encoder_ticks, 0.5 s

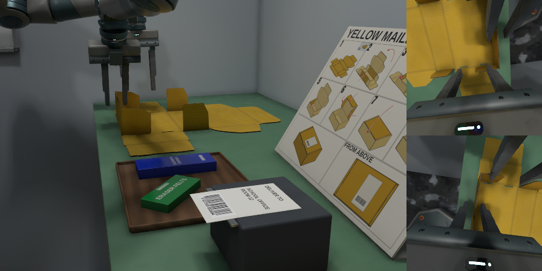R joints 62 -10 -92 75 59 -68 14, 510 278 68, 8 30 -95, 96 -29 -2, 35. L joints 41 42 -43 89 61 -95 -76, 610 343 84, -2 -10 -99, -96 29 -1, 71. Torso joints 837. Base. Camera 118 -777 290, 52 81 -29, 84 -54 -1
2752,1933,1002,2898,2718,1271,2211,35,2519,2530,1554,3062,2746,965,1178,71,837,0,0,2048

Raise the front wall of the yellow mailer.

2741,1930,997,2879,2714,1283,2199,0,2510,2533,1556,3065,2742,981,1175,71,837,0,0,2048
